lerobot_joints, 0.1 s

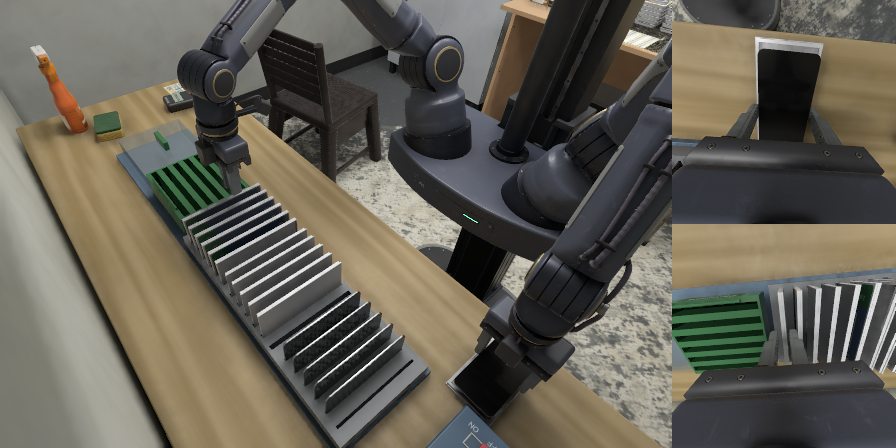R joints 13 40 15 81 -33 64 14, 545 -265 926, 0 1 -100, 0 100 1, 16. L joints -9 33 -28 118 -10 27 -7, 389 288 834, 0 0 -100, 1 100 0, 72. Torso joints 508. Base. Camera 777 316 1449, -45 -52 -73, -77 64 2
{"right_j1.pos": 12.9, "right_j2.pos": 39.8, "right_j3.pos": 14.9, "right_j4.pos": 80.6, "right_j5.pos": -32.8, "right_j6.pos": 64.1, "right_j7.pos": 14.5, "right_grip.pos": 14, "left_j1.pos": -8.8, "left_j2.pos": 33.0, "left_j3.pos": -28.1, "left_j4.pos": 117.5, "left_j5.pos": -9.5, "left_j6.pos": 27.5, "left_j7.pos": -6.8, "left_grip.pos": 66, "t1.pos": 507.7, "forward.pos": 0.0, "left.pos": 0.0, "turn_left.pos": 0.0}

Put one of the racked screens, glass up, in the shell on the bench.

{"right_j1.pos": 13.0, "right_j2.pos": 40.2, "right_j3.pos": 14.7, "right_j4.pos": 80.8, "right_j5.pos": -33.0, "right_j6.pos": 63.5, "right_j7.pos": 14.6, "right_grip.pos": 14, "left_j1.pos": -8.7, "left_j2.pos": 33.2, "left_j3.pos": -28.1, "left_j4.pos": 118.2, "left_j5.pos": -9.6, "left_j6.pos": 26.6, "left_j7.pos": -6.8, "left_grip.pos": 60, "t1.pos": 507.6, "forward.pos": 0.0, "left.pos": -0.1, "turn_left.pos": 0.0}
